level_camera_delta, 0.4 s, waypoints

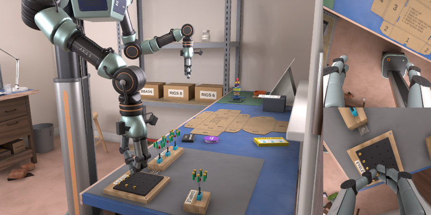R -83 326 728, 0 100 0, 69 0 -72, 0, tips 0 -9 145, 12 7 146, -12 9 147. L 141 180 1607, 0 100 0, -6 0 -100, 126, tips 0 75 145, 12 -74 147, -12 -74 147. Base. Camera 389, -1 22 98, 100 3 0

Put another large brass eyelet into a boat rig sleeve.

R539448578500483500500t500501499i500500500m500498499 L500500500500500500500 B500500500
